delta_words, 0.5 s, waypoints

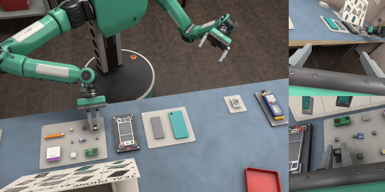R -187 901 467, 14 56 -81, -98 0 -17, 18. L 327 841 830, -52 19 -83, -83 -34 45, 110. Base. Camera 1755, 1 82 57, 100 -2 0

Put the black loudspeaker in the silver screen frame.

R right 70 up 30 away 20 tipaway 0 close 5 L away 1 tipaway 0 B500500500
